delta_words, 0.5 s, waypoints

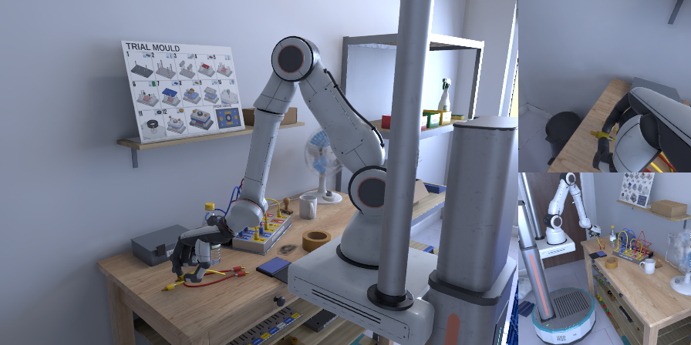R -222 576 993, -32 90 -29, -76 -5 65, 0, tips 25 50 154, 26 79 156, 9 64 90, -14 61 80, -31 59 73. Base. Camera 641, 0 25 97, 100 0 0

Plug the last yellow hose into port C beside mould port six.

R left 10 up 70 away 10 tipaway 7 cw 6 tipright 2 close 1t505531482i507472481m500500499r500500500l500500499 B500500500
